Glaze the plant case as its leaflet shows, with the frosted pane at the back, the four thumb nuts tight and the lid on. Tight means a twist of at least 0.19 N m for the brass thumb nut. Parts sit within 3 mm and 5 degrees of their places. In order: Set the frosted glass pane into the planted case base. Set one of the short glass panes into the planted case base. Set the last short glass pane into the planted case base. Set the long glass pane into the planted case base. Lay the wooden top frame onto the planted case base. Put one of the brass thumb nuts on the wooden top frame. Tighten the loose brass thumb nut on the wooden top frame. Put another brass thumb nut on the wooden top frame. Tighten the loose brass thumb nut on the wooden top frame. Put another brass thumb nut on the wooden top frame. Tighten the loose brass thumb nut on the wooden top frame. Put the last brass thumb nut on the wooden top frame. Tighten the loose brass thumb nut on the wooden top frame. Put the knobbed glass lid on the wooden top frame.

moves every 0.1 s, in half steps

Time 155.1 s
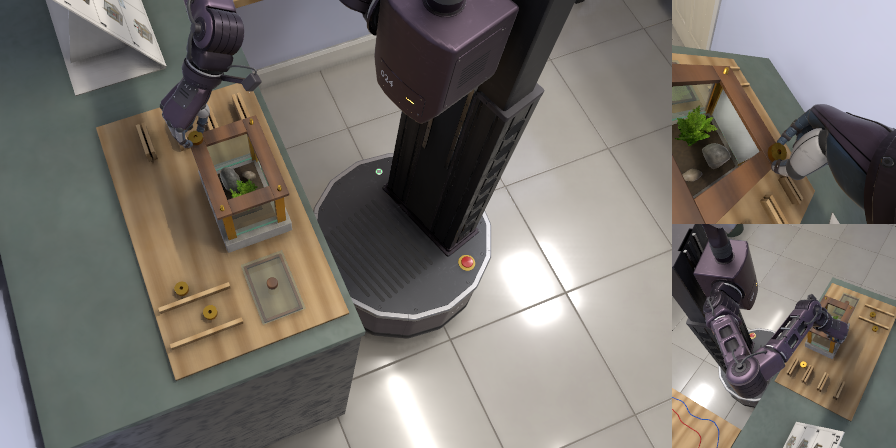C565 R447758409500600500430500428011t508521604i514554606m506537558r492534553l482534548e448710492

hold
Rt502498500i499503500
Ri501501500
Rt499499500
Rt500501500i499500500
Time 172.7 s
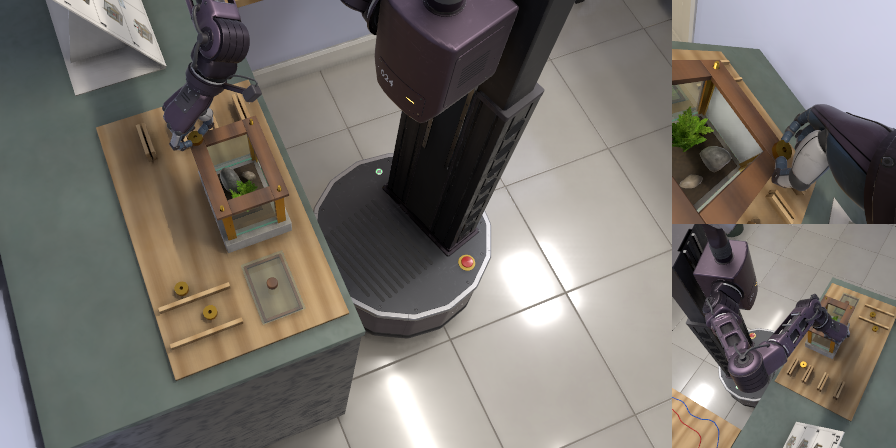C565 R447760409500600500422500437010t510522592i516552592m505537553r491536547l482535543e449705488

R502502497502504501500
R502502497500504500500
hold
hold
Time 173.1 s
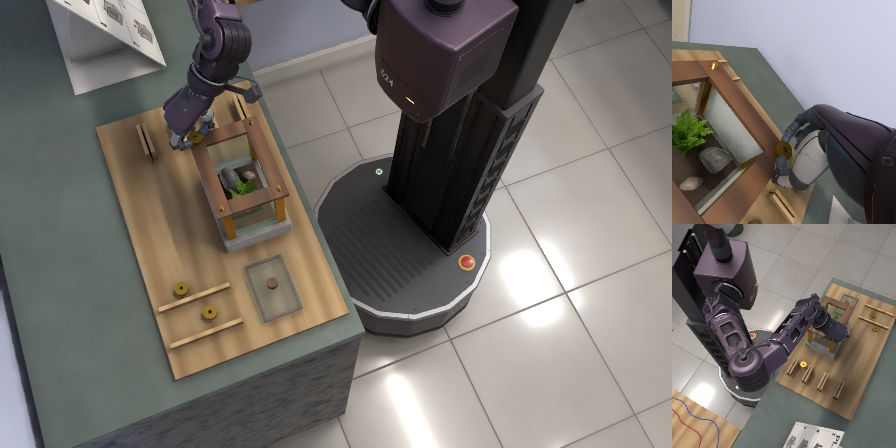C565 R447760409500600499421499439010t510522592i516552592m505537553r491536547l482535543e449705488

R502502497503508499500
R502502497503514499500t510518488
R502502497501518498500e504484483
R502502497500518500500
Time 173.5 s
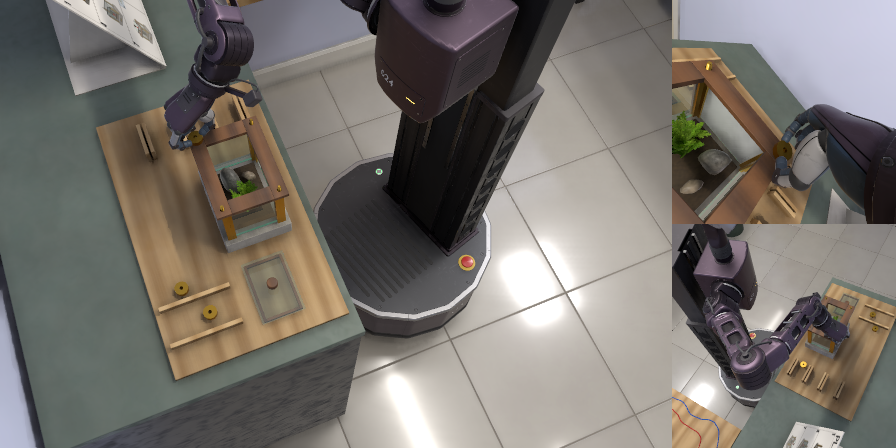C565 R447760409500600500417500444010t510522592i516552592m505537553r491536547l482535543e449704486

R502502497500520500500e508474481
R501502498501520498500
R501502498503516499500
R501500498500498500500t511519487i503481488
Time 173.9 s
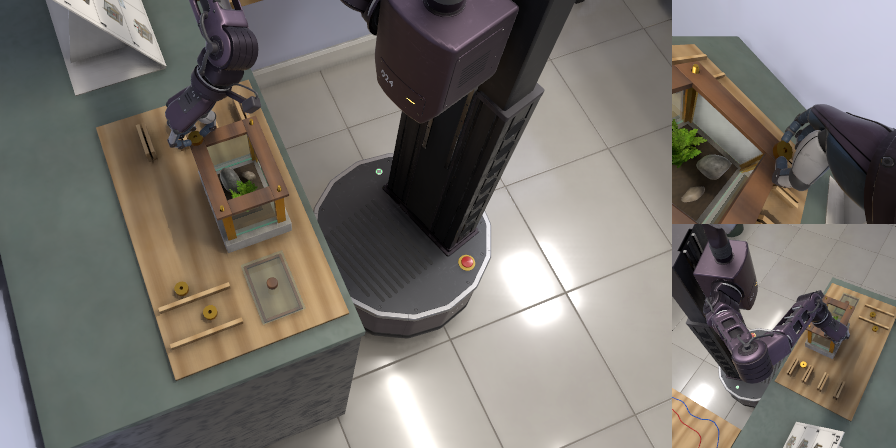C565 R447760408500600500412500453010t510522592i516553593m505537553r491536547l482535543e450700483

hold
hold
hold
hold
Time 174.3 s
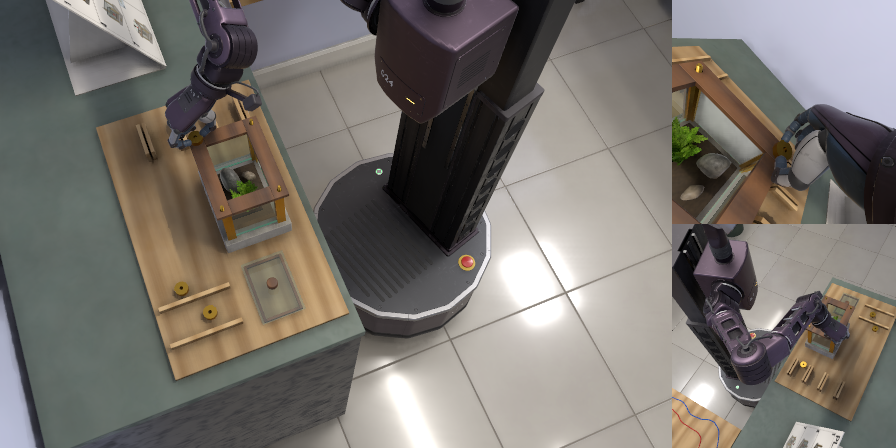C565 R447760409500600499413499450010t511522592i516553593m505537553r491536547l482535543e450701484

R502500497500508500500
R502500497500514500500e506484484
R502500497501518498500
R502500497503518499500e509478479
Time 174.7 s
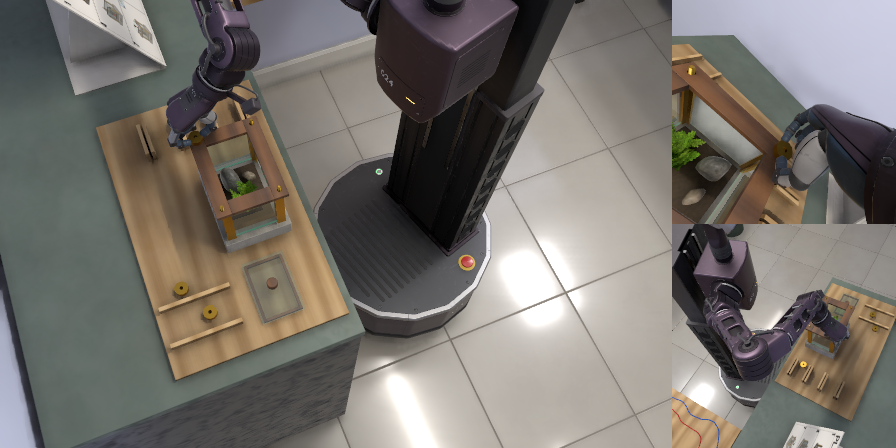C565 R448760409500600499410499457010t510523592i516553593m505537553r491536547l482535543e451699482

R501500498500514500500
R501500498500510500500
R501500498500498500500
hold
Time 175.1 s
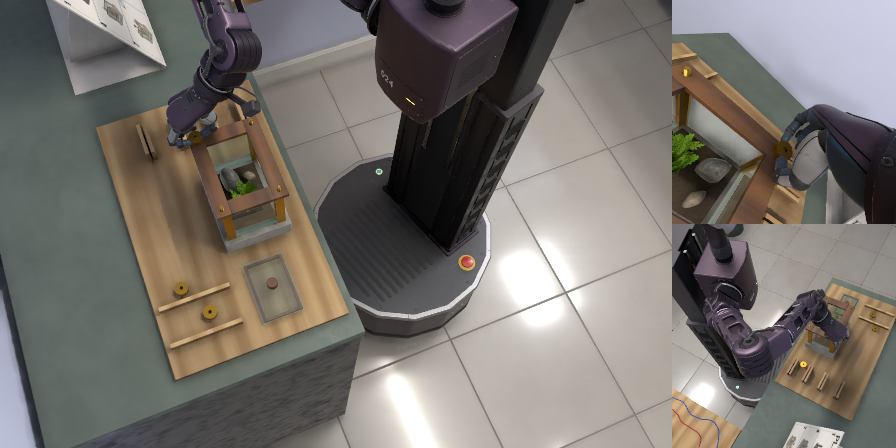C565 R448760409499600499409499459010t509523592i516553593m505537553r491536547l482535543e452697481

hold
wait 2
R502500497503508499500
R502500497503512499500e506484484
R502500497500514500500
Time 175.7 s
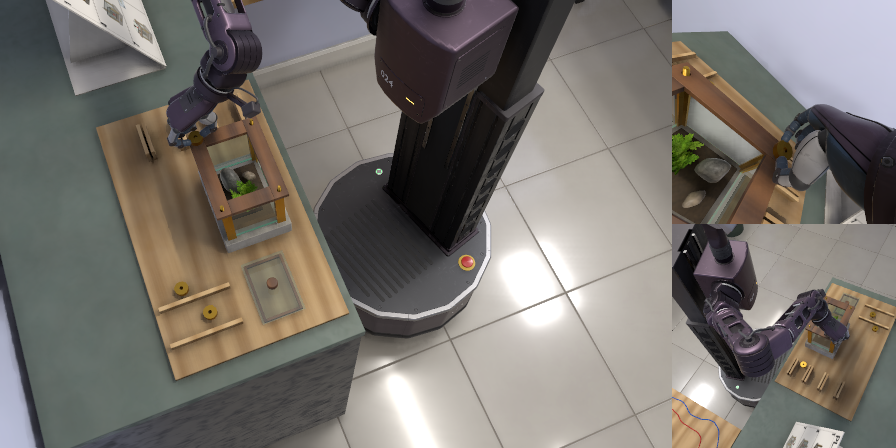C565 R448760409499600500408499461010t509523592i516553593m505537553r491536547l482535543e452696480

R501500498500516500500e510480485
R501500498500496500500e499504504
hold
hold
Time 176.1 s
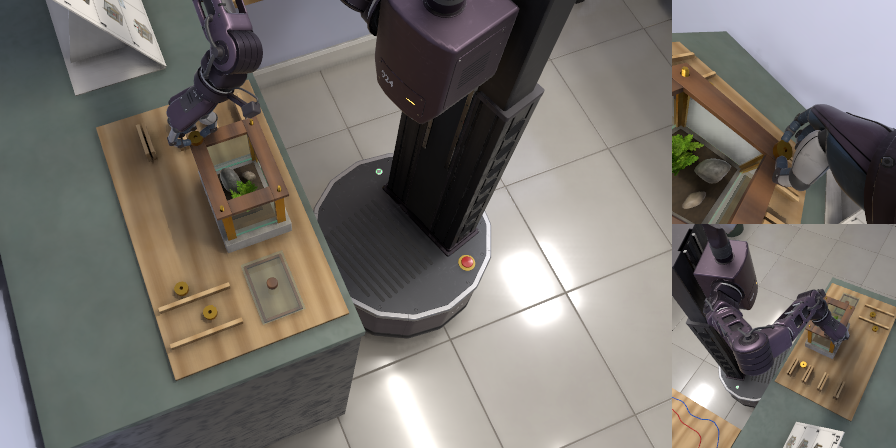C565 R448760409499600499408499460010t510523592i516553593m505537553r491536547l482535543e452696481

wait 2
Rt508513494i501487493
Rt502502499i500497499
Rt500498500i500502500
Rt500496500i501504500
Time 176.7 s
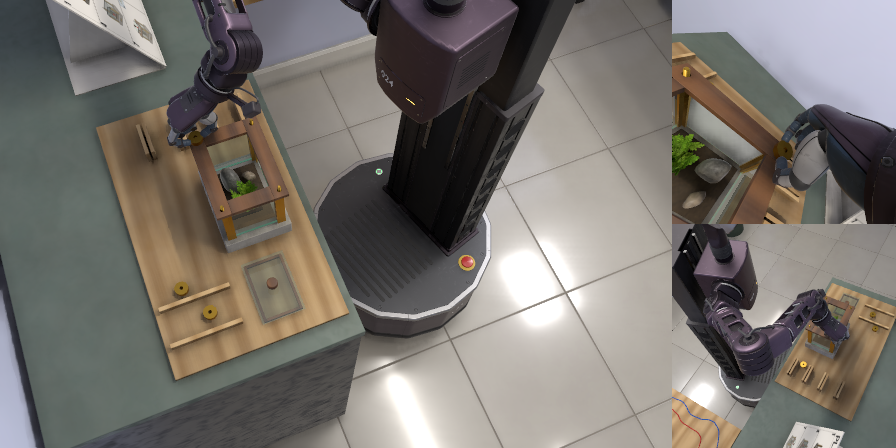C565 R448760408499600499408499460011t509522592i516553593m505537553r491536547l482535543e452696481

Rt500492499i499510499m500500501r500499501l500500501
Rt502492499m500499505l501498502
Rt503497499i498505499m500499506r500498505l500498505
Rt504501499m500499506r500499504l500499503
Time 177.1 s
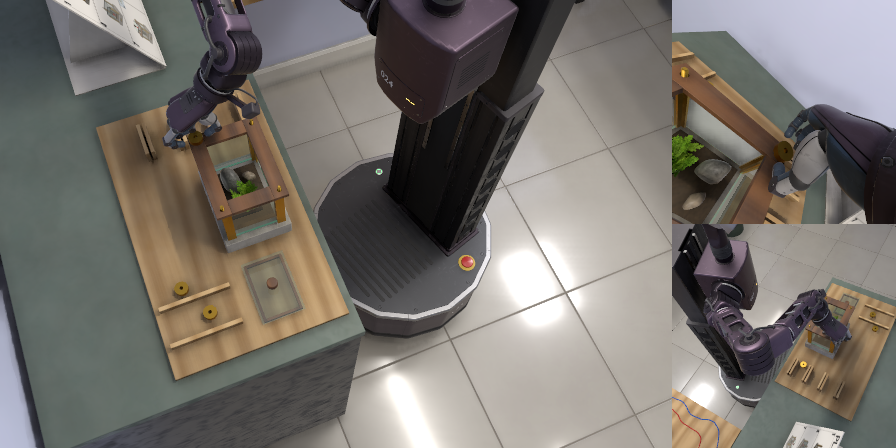C565 R447760408499600499408499461023t511514591i515563592m505536557r491535549l482533545e452696480

R503492499t503503499m500500505l500500502
R503480499i500499500r500500502l501500501
R503470499i500499500l501500501
R503470499r500500502l500500501e511482505
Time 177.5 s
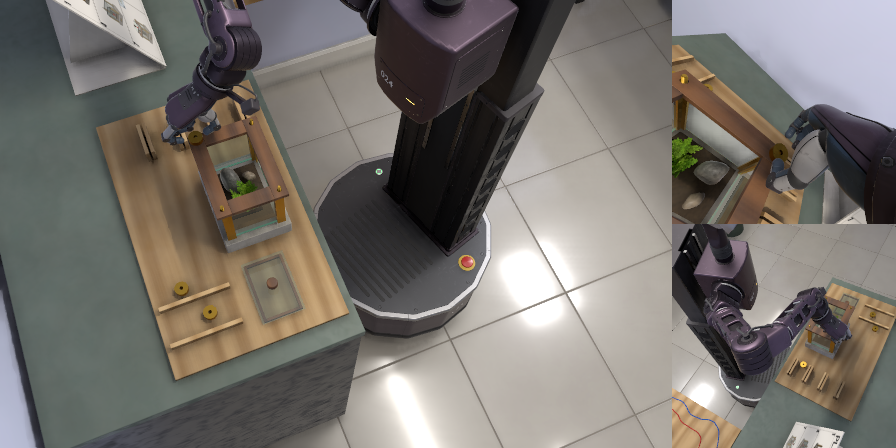C565 R448757408499600499408499461020t514517590i514562592m505536562r491534552l482533548e453695481

R503476499l500500501e512480503
Rr500500502l500500501
Rl501500501
Rl501500501
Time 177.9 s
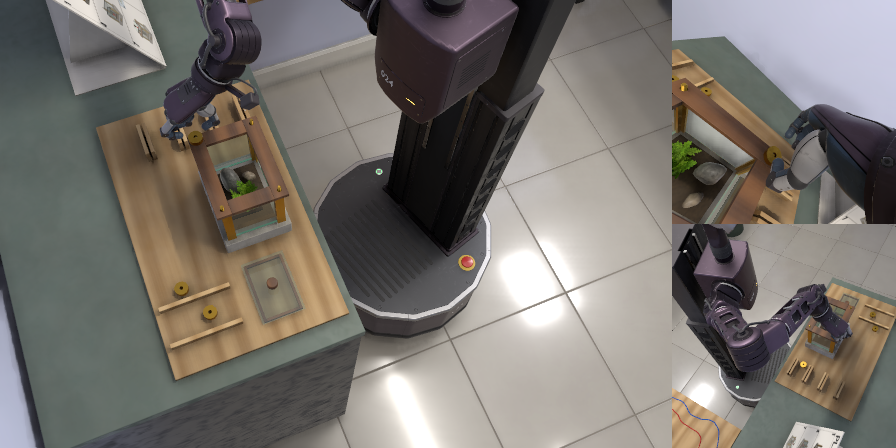C565 R448754408499600499408499461019t514517590i514562592m505536562r491534555l482533549e455692482

Rr500500501
Rl500500501
R503496499
R503488499e500488500
R503478499e500478500
R503470499e501468498
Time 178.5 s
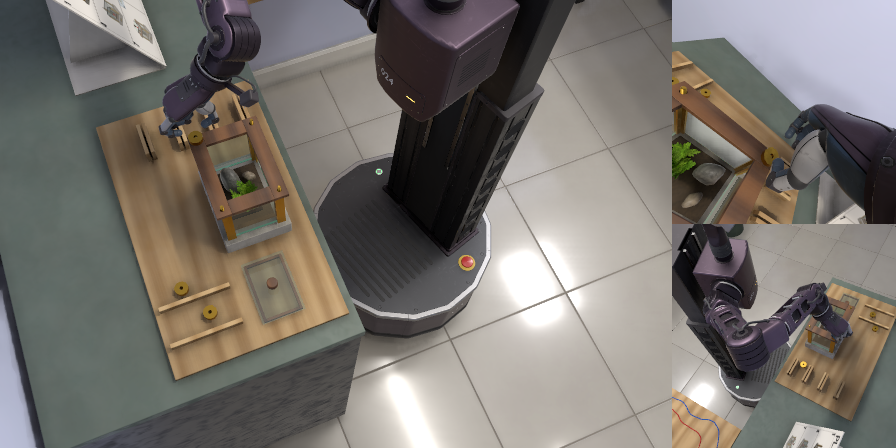C565 R448752408499600499408499461019t514517590i514562592m505536562r491534555l482533550e455690482

R503462499e500464500
R501452498e500456500
R501446498e502452501
R503444499e503452502
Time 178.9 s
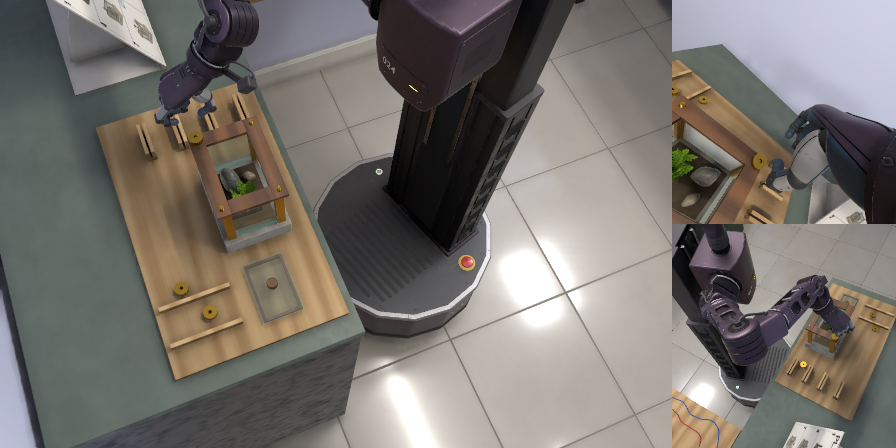C565 R447743408499600499408499461019t514517590i514562592m505536562r491534555l482533550e455681482

R503448499e502454501
R503452499e500456500
R501454498e500456500
R503454499e500456500
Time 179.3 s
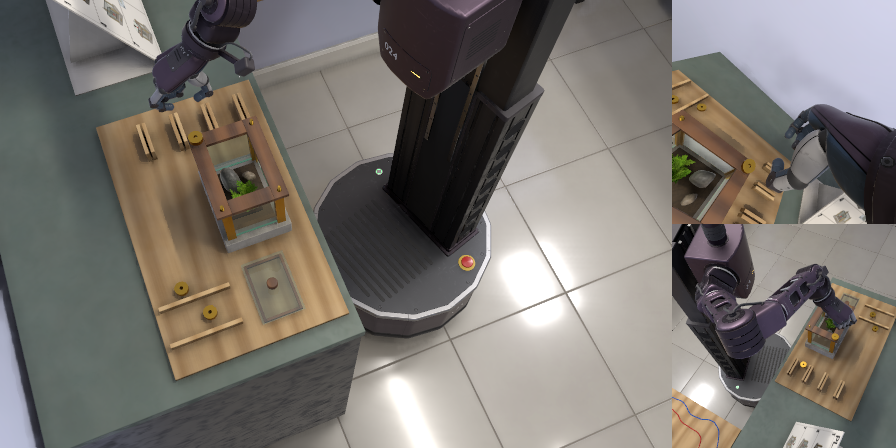C565 R448732408499600499408499461019t514517590i514562592m505536562r491534555l482533550e455671482

R503454499e500454500
R503452499e500454500
R503452499e500454500
R503452499e500454500
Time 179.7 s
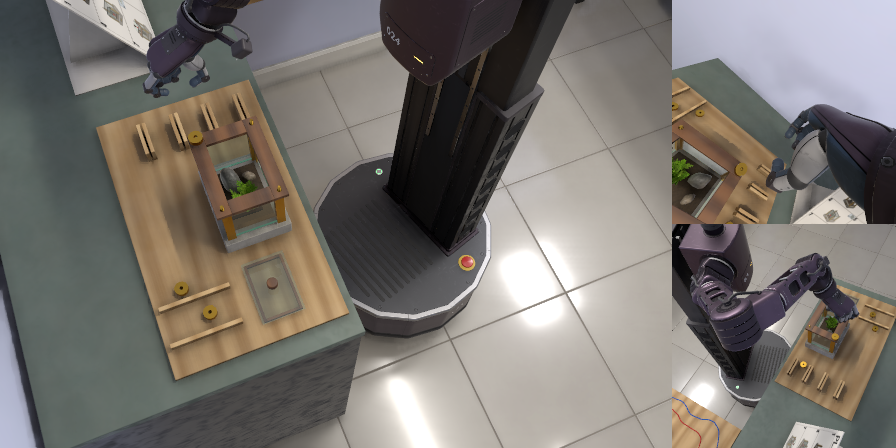C565 R448724408499600499408499461019t514517590i514562592m505536562r491534555l482533550e455661482

R503452499e500454500
R503452499e500454500
R503452499e500454500
R501454498e500454500
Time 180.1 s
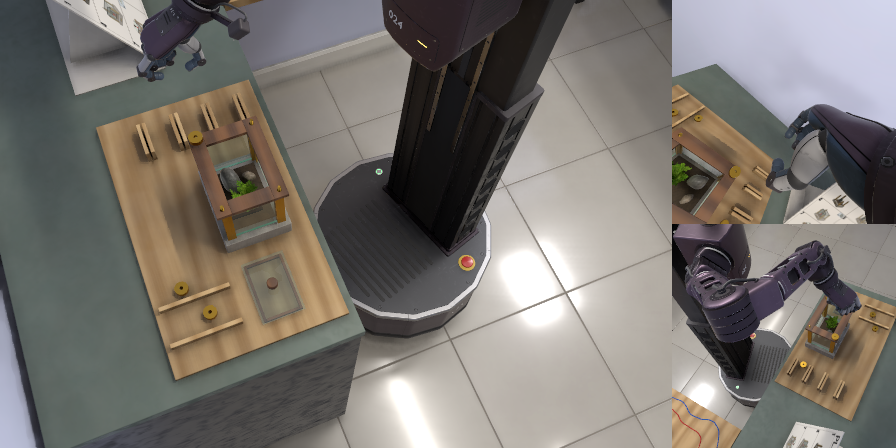C565 R448712409499600499408499461019t514517590i514562592m505536562r491534555l482533550e455651482

R501454498e500456500
R504456498e500456500
R504454498e500456500
R503454499e500456500
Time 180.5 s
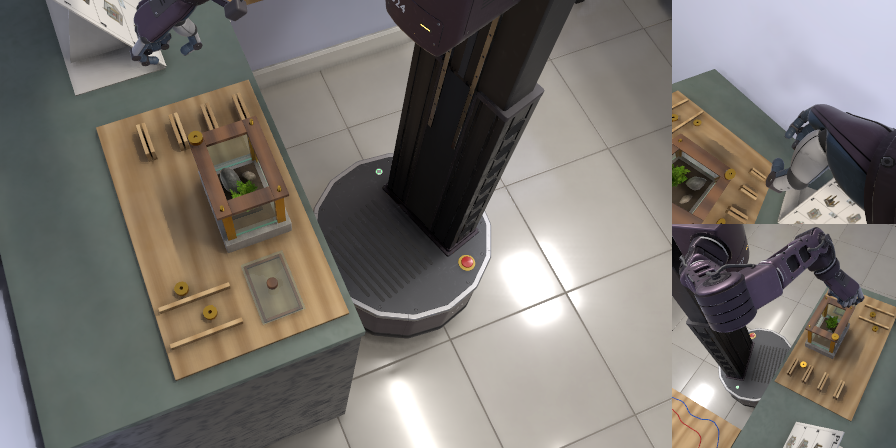C565 R448703408499600499408499461019t514517590i514562592m505536562r491534555l482533550e455642482

R503454499e499456502
R503456499e500456500
R503456499e500456500
R503456499e500456500
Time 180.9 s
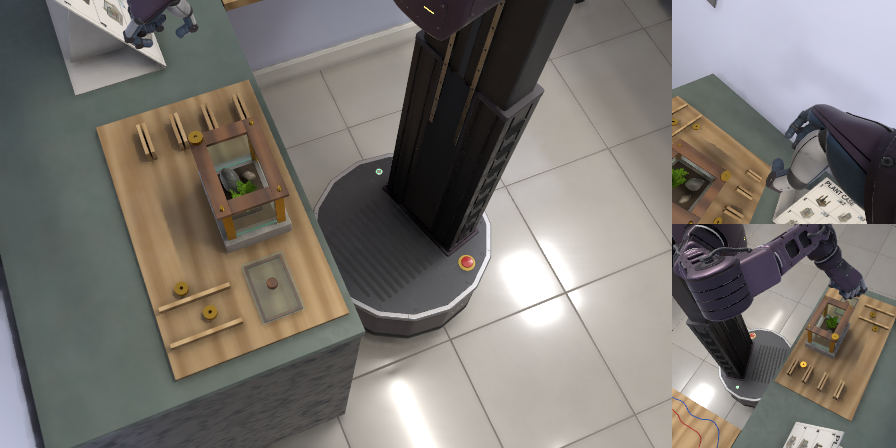C565 R448695408499600499408499461019t514517590i514562592m505536562r491534555l482533550e455633482

R503460499e498458499
R503468499e497464498
R504476498e498474499
R504488498
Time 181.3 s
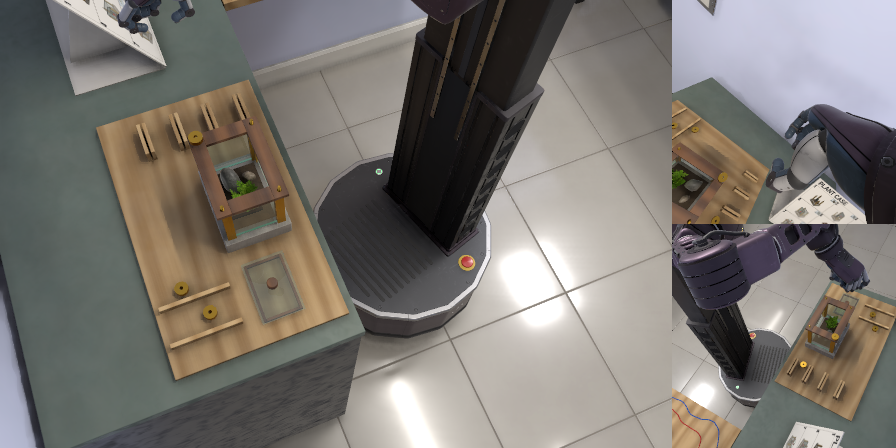C565 R448687408499600499408499461019t514517590i514562592m505536562r491534555l482533550e455625482

hold
hold
E498509
E493531
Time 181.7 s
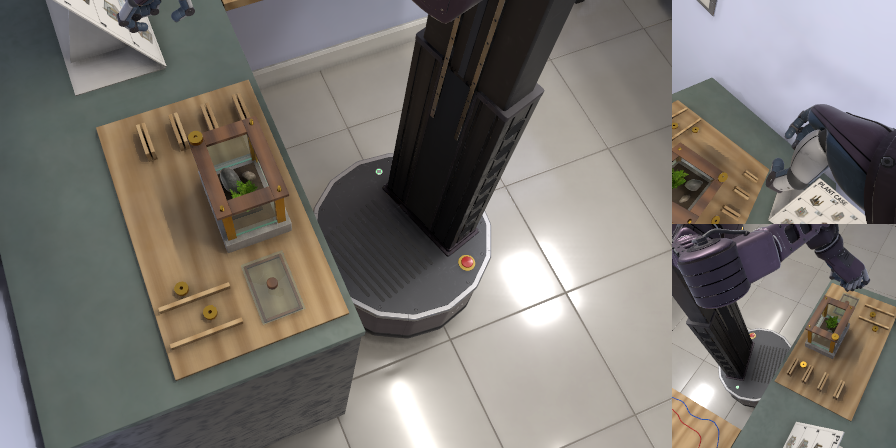C565 R448687408499600499408499461019t514517590i514562592m505536562r491534555l482533550e455625482

E486557
E483573
E484567
E490544
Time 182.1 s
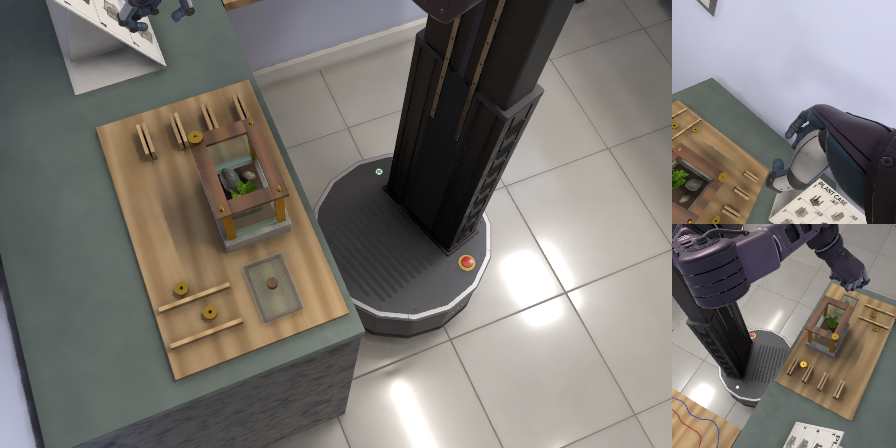C565 R448687408499600499408499461019t514517590i514562592m505536562r491534555l482533550e455625482

hold
hold
hold
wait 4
Rt501498505i499504506
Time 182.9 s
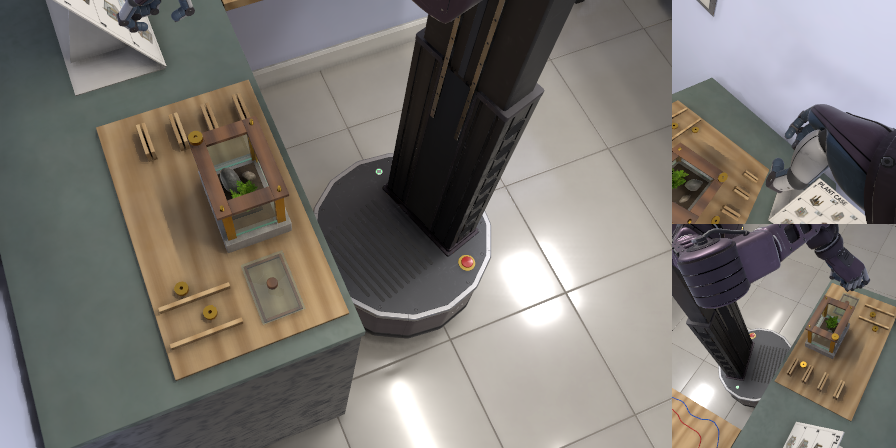C565 R448687408499600499408499461019t514517590i514562592m505536562r491534555l482533550e455625482

Rt500490512i498514512
Rt502479513i499522511
Rt501476507i500521505
Rt499484502
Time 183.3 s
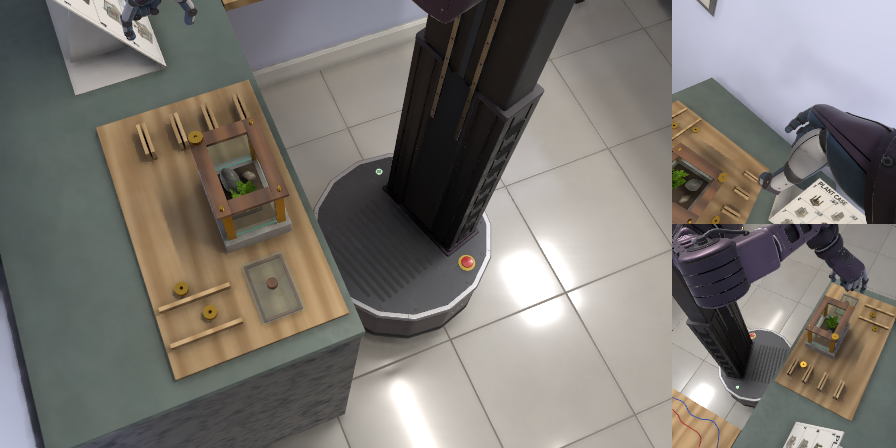C565 R448687408499600499408499461049t515498604i512584604m505536562r491534555l482533550e455625482

hold
Rt498497499i500501500
hold
hold
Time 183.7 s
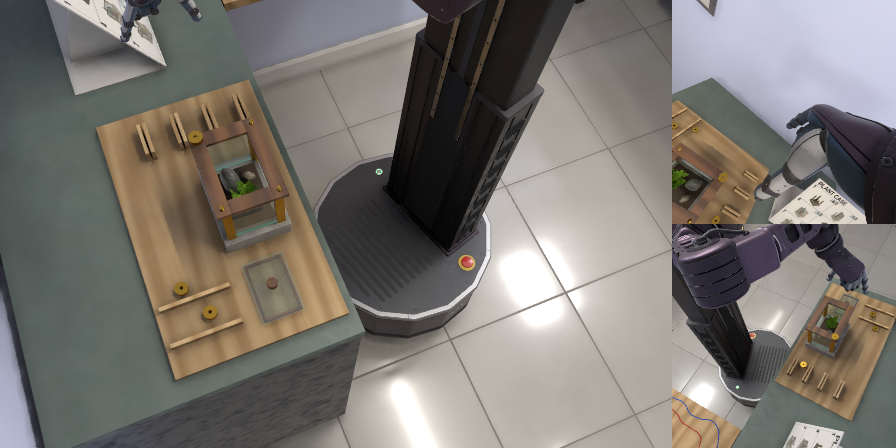C565 R448687408499600499408499461059t513491604i513589604m505536562r491534555l482533550e455625482

hold
hold
R504524509502488501500t500503501i500496501
R508550518502474501500t500518502i500484502
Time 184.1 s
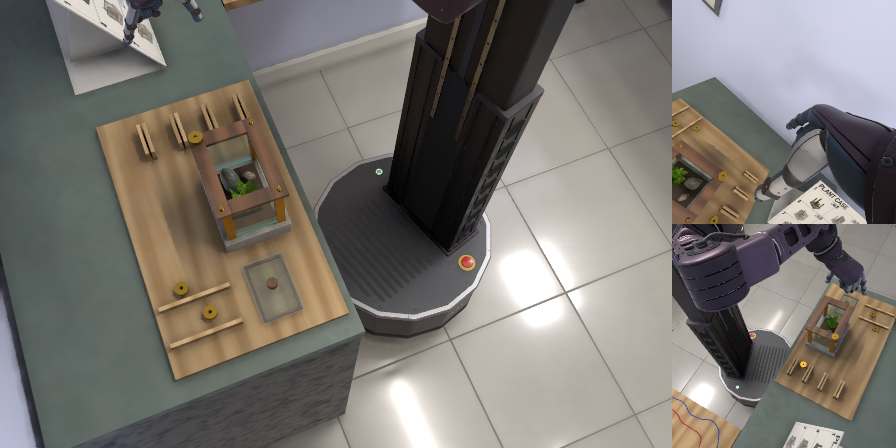C565 R448690409499600500410499456057t513491603i513586605m505536562r491534555l482533550e454626483

R512566527501464498500i500485501
R513568530499462497500i500488500
R514572528498460499500t500510500i500490500e479580557
R513572526500460500500t500505500i500495500e483590555
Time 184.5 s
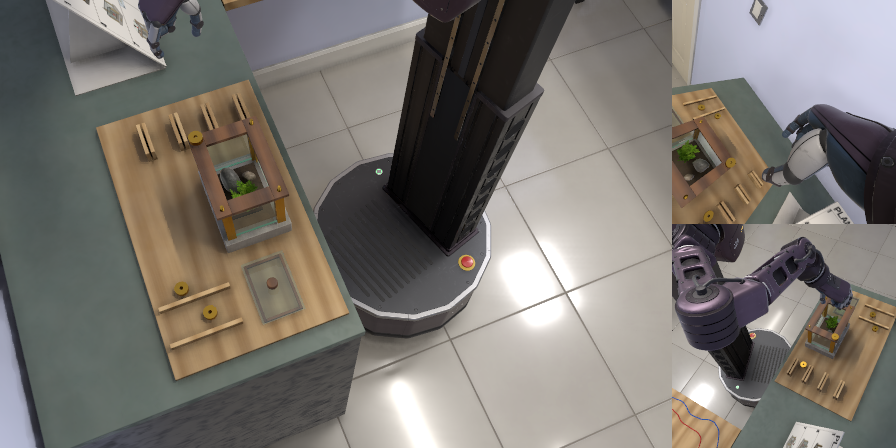C565 R450705415500600500426499433030t513510605i513569606m505536562r491534555l482533550e450638492

R512572527500462500500t501519497i502482497m500500499r500500498l500500499e492592560
R512570527500462500500t500503500i500496500m500500501r500499500l501500500e502584563
R514570528500462500500t500502500i500496500e509572558
R514572528500462500500t499495501i499506501m500500501r500500501l500500501e514562553
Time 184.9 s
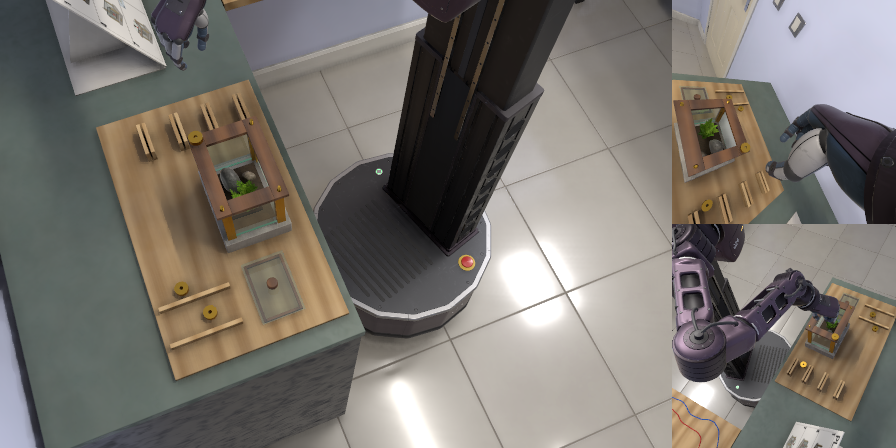C565 R452720422499600500447500415020t513516605i513561605m505536563r491533555l482533550e450656503

R512572527500462500500e516550546
R509572528500460500500
R512572527500460500500i500501500
R512572527498462499500
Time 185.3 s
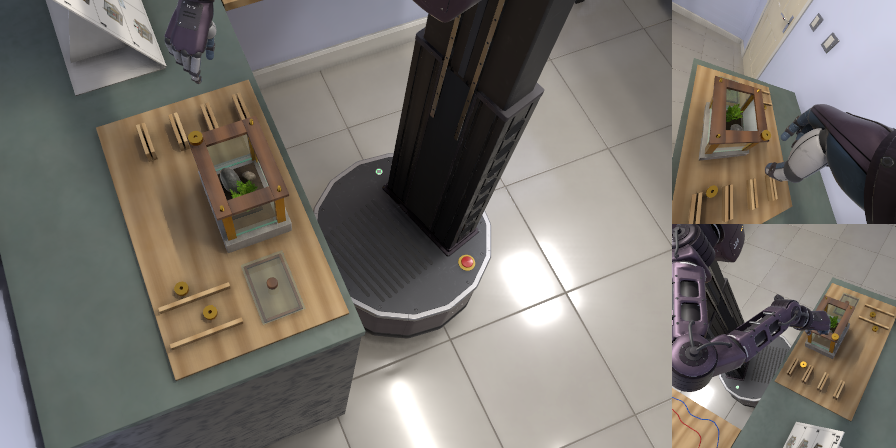C565 R454733427499600500470500405023t513515605i513564605m505536563r491534555l482533550e452664511

R512572527500462500500e514534519
R511572529500462500500e510534515
R510570526500462500500e504526505
R511572525500460500500e498522495
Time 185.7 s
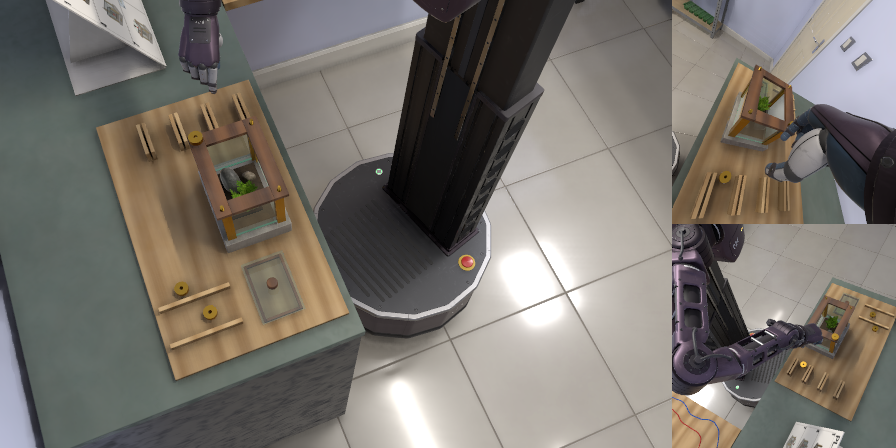C565 R456750434500600500500500400023t513515605i513564605m505536563r491534556l482533550e454670513

R512574520501460498500e492524482
R509576517500460500500e488526473
R506574510499462502500e488532468
R503576506501460503500e493546468
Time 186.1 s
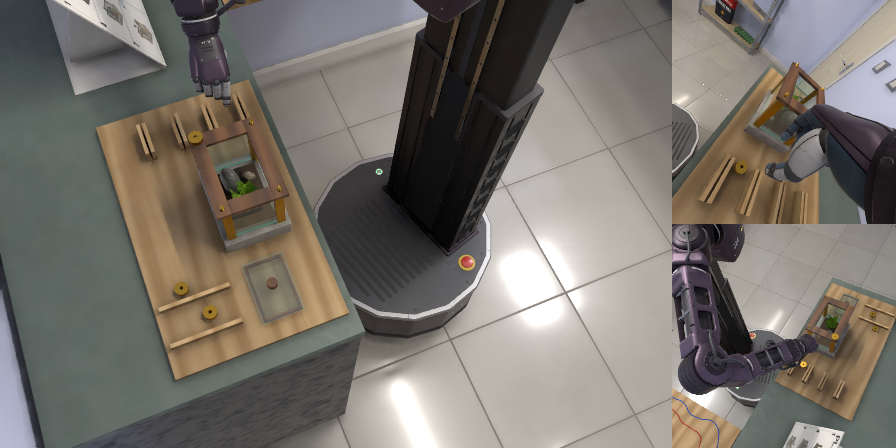C565 R457766437500600500528500404023t513515605i513564605m505536563r491534556l482533550e452676508

R503578502502460501500
R504576500500460500500
R503574499498460499500
R503574499498462499500
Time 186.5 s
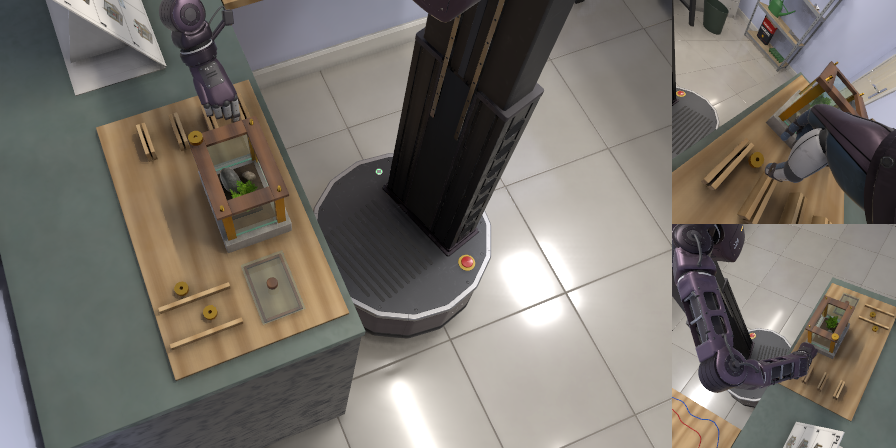C565 R457782437501600501554500416023t513515605i513564605m505536563r491534556l482533550e452689501

R504564497499468502500
R504546497499476502500
R503526499499486502500
hold
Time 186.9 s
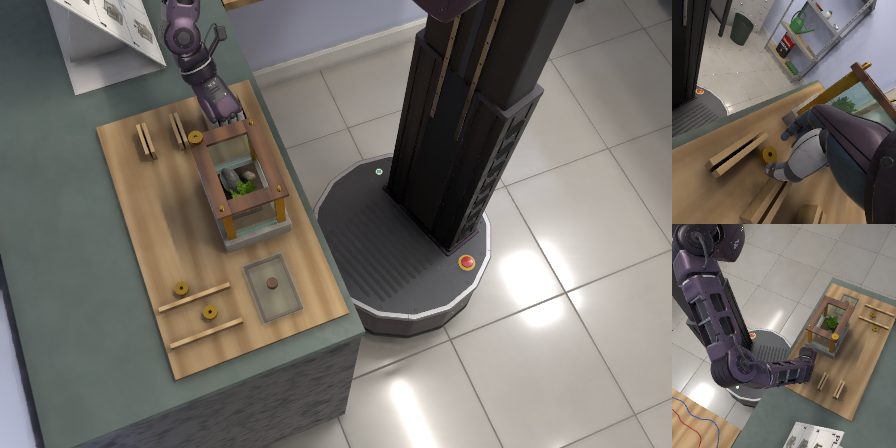C565 R457790437500600500565500424023t513515605i513564605m505536563r491534556l482533550e454698495

hold
hold
hold
R501512498
R501524498
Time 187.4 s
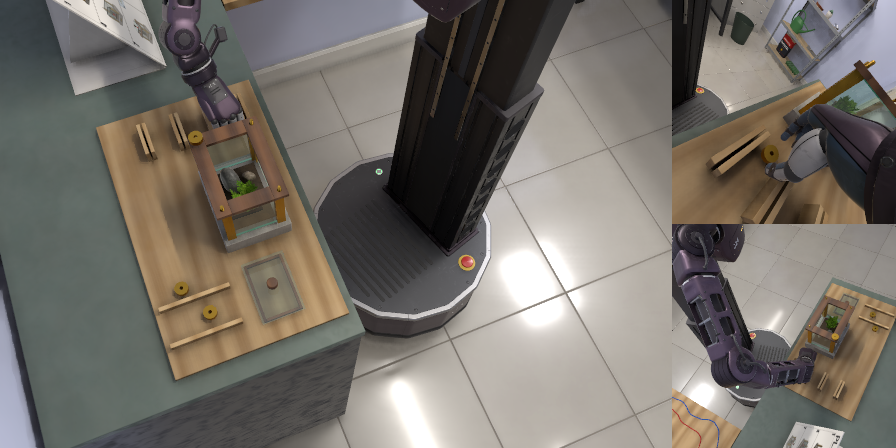C565 R457791437500600500565500424023t513515605i513564605m505536563r491534556l482533550e454699495

R503526499
R503520499
R503512499
hold
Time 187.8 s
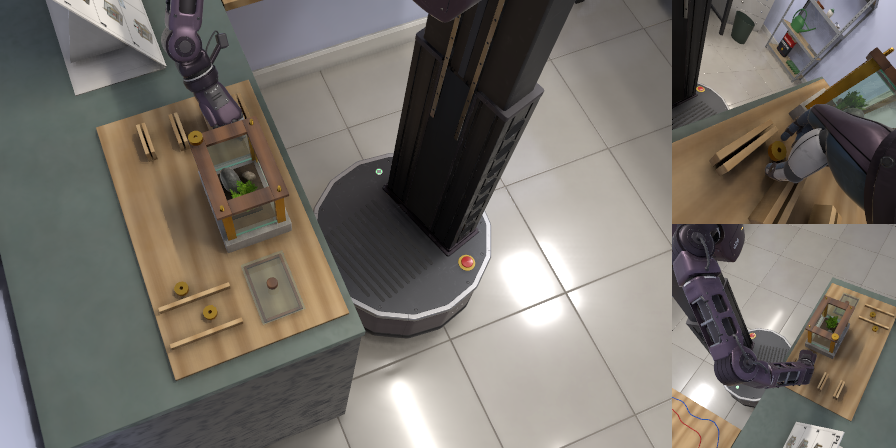C565 R457796437500600500565500424023t513515605i513564605m505536563r491534556l482533550e455702493

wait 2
Rt500506500i500495500
hold
Rt500506500i500495500
Rt500506500i500495500
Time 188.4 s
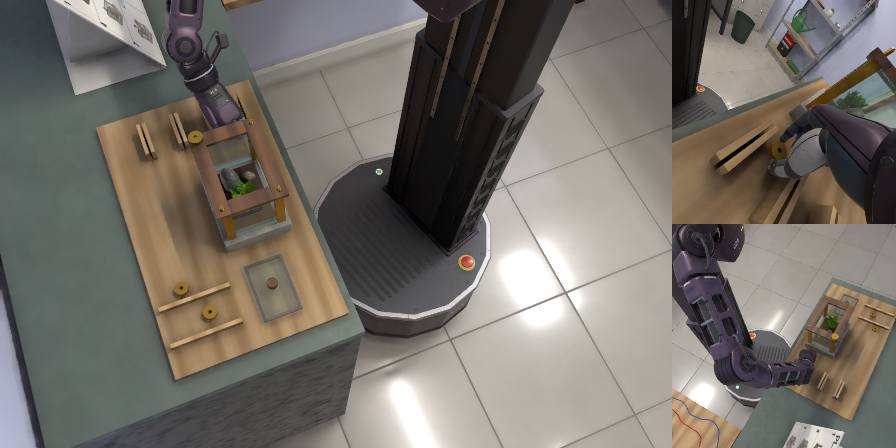C565 R457796437500600500565500424015t513520605i513560605m505536563r491534556l482533550e455702493

Rt500505500i500495500
Rt500505500i500495500
Rt500503499i500497499
Rt501507498i501493498m500500498r500500498l501500498
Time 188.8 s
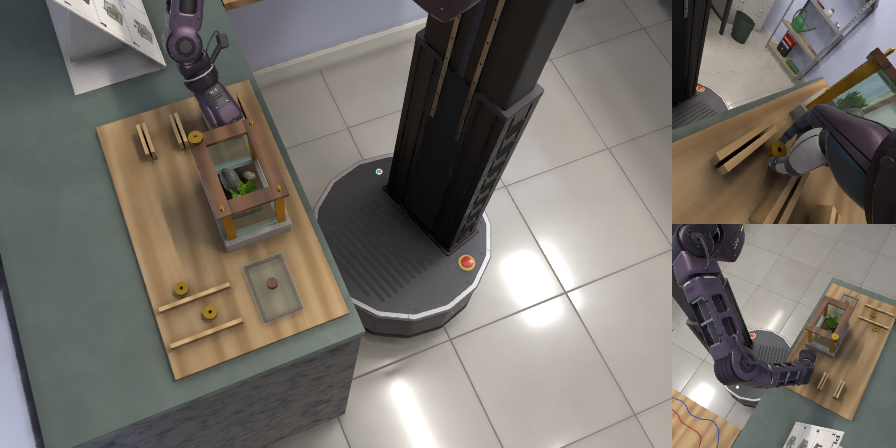C565 R457796437500600500565500424011t513523605i513557606m505536563r491534556l482533550e455702493

Rt500509497i501491497m500500497
Ri501492498r500500497
Rt500509497i501491498m500500497l501500498
Rm500500497r500500498
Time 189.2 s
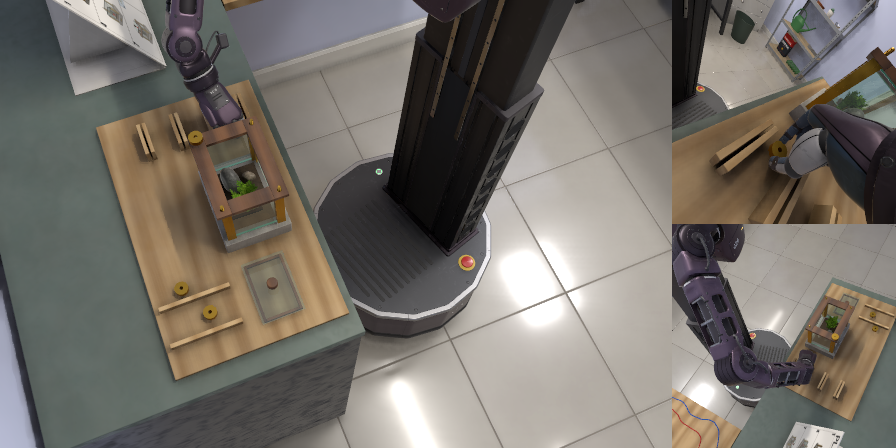C565 R457796437500600500565500424010t513524604i513556605m506536559r492534553l482533548e455702493

Rr500500498l500500498
Rm500500497r500500498l500500498
hold
R501494498m500500497r500500498l500500498
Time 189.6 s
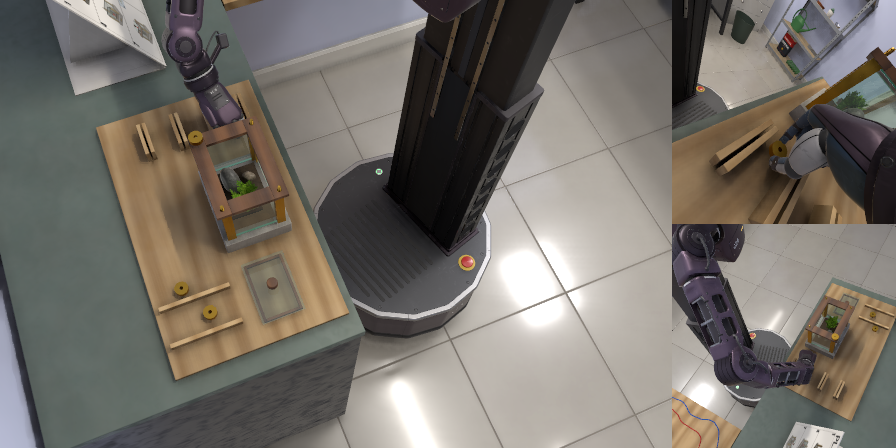C565 R457796437500600500565500424010t513524604i513556605m506536556r492534551l482533546e455702493

R501470498e487472507
R501442498
R502418497m500501499r500501498l500501499
R505406496
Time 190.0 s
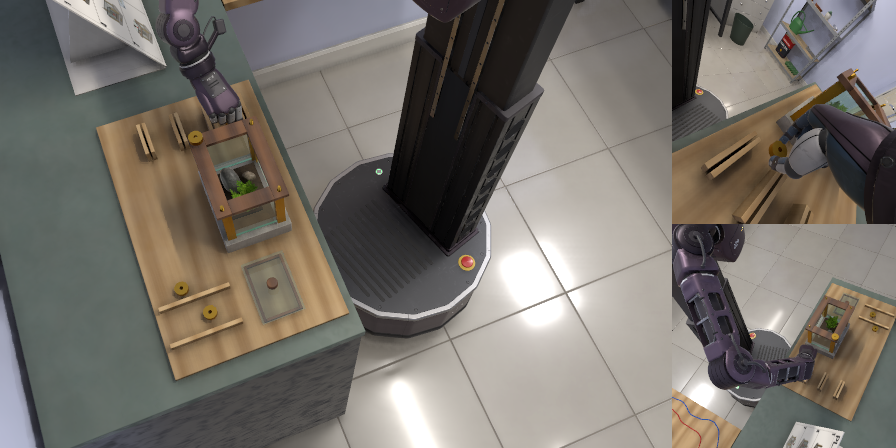C565 R457786437500600500565500424010t513524604i513556605m506537554r492534549l482533544e452694497

R508400493
R510400490
R514400483501498498500t500508498m500501499r500501499l500501499e492444518
R516404475
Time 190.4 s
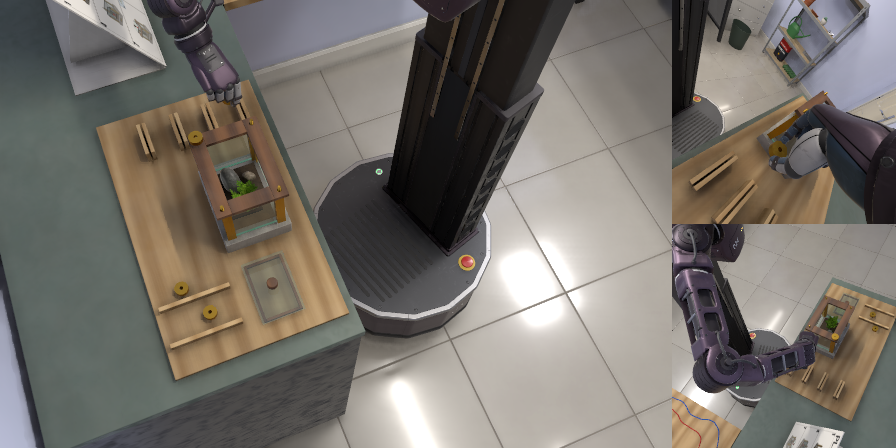C565 R459762434500600500566500424010t513524604i513556605m506538553r492535547l482535543e451682503

R526412462
R536424452
R546448439
R550476432
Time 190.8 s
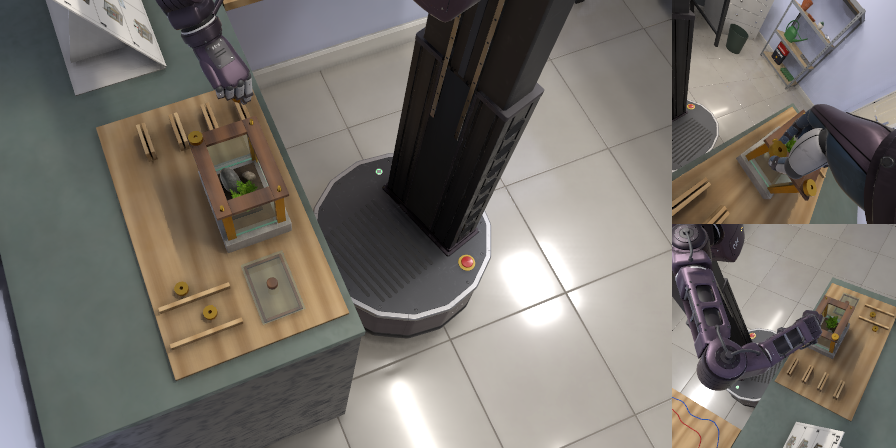C565 R467749424500600500566500425011t513524604i513556605m506538552r492535547l481535543e448676500

R539510446500500500500
R524532470
R510528490
R505512498
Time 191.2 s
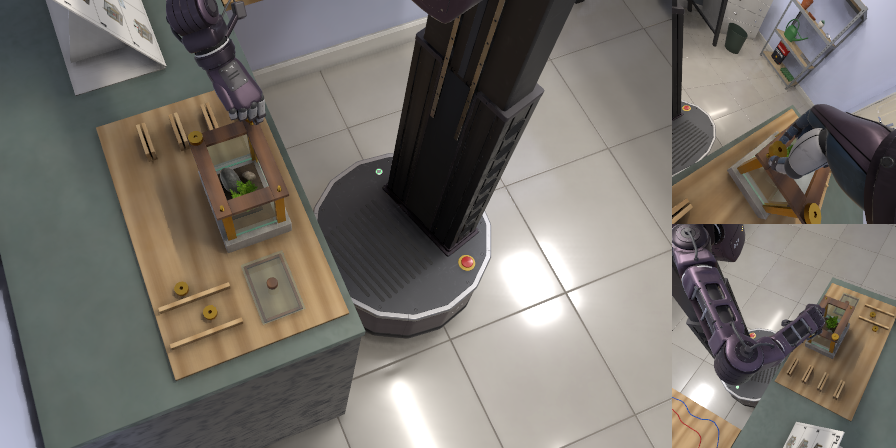C565 R471754418500600500566500425011t513524604i513556605m506538552r492535547l481535543e446679492

hold
hold
hold
R501502498
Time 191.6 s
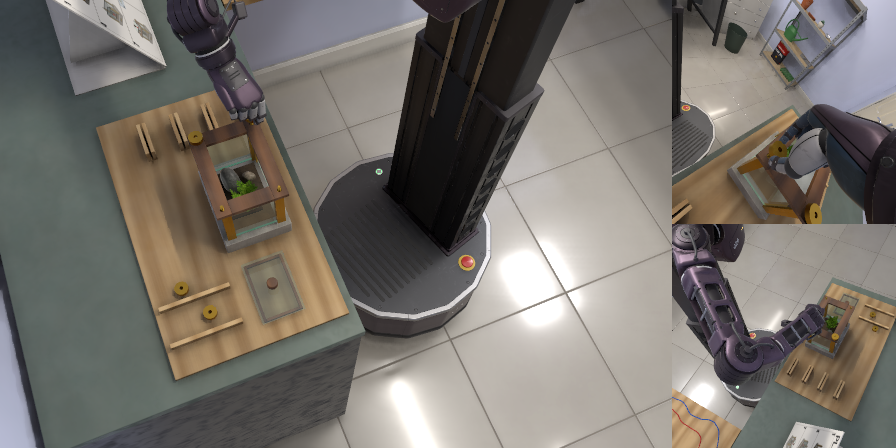C565 R471754418500600500566500425011t513524604i513556605m506538552r492535547l481535543e446679492

R500504500
R499506502500508500500
R502504501500520500500e501492507
R503504499502528501500
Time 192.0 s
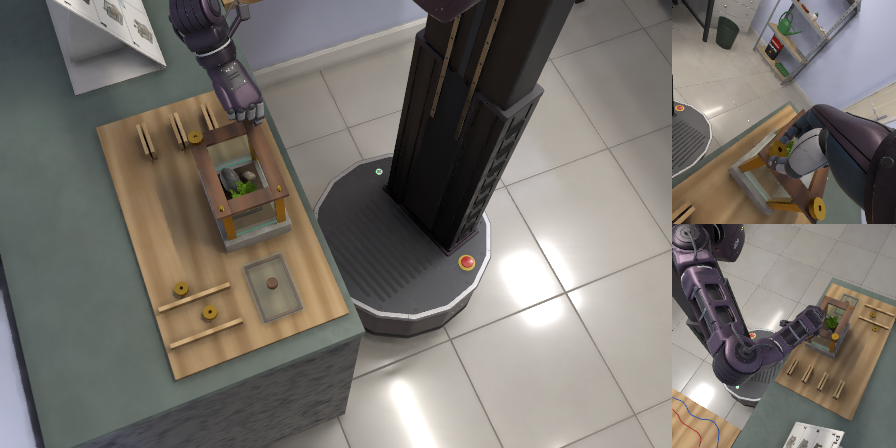C565 R471755419500600500559500419011t513524604i513556605m506538552r492535547l481535543e447679492

R503504499502534501500
R503502499500536500500
R504502500500536500500
R503502499499534502500
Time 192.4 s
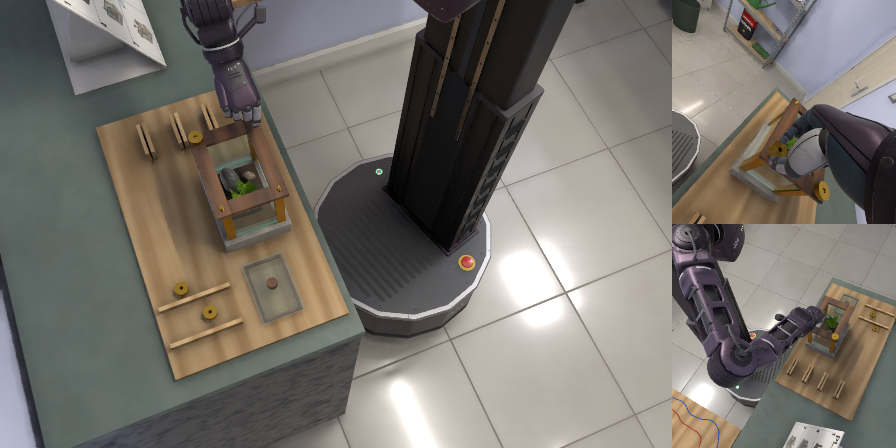C565 R471756419500600501537501407011t513524604i513556605m506538552r492535547l481535543e447679495

R503504499499528502500
R501506498500520500500
R503506499
R503504499
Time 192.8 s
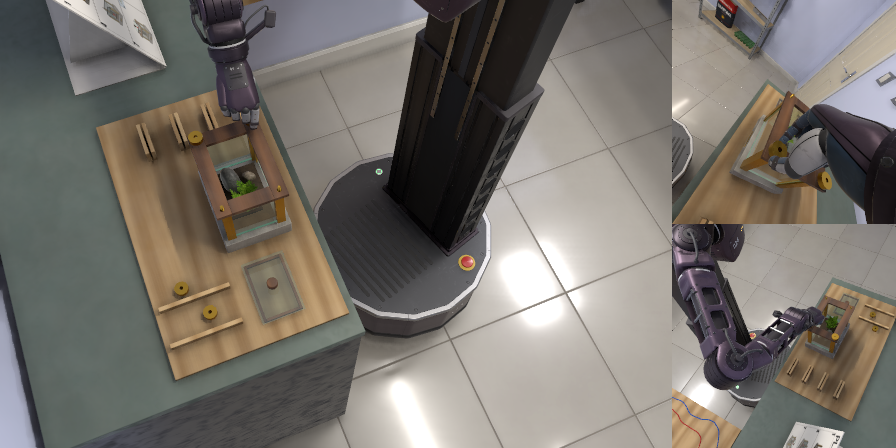C565 R471757419500600500526500403011t513524604i513556605m506538552r492535547l481535543e449683497

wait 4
R500502500
hold
hold
Rt501509498
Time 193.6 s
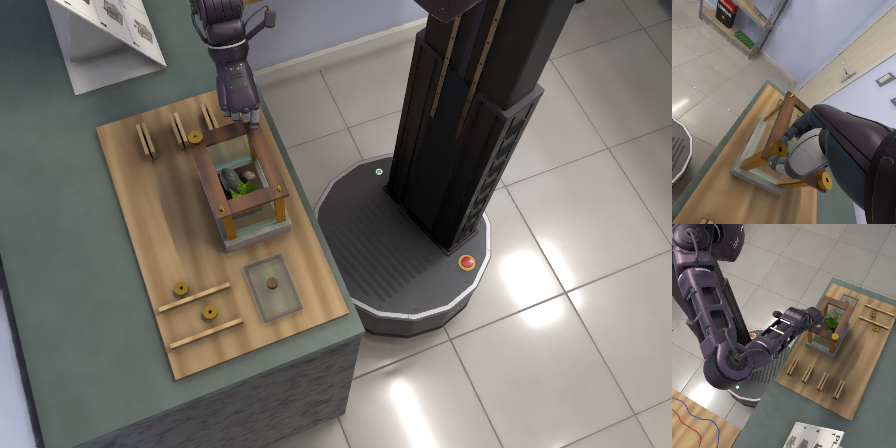C565 R471757419500600500526500403011t513524604i513556605m506538552r492535547l481535543e449683498

Rt500499500i500501500m500500501r500500501l500500501
Rt500495500i500505500m500500502r500499502
Rt496496500i504504500m500500503l500499502
Rt490499500i509500500r500500502
Rt487504500i513496500m500500502r500500502l501499502
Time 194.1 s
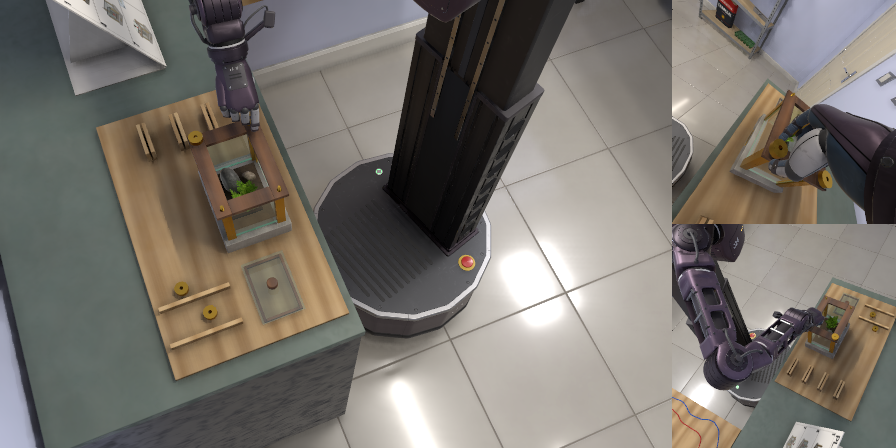C565 R470757419500600500526500403016t509520604i517560605m506538555r492534549l481534545e449683498

Rt487506500i511494500
Rt494507500i505493500
Rt502509500i498491499m500500501r500500501
Rt508511499i494489498l500500501
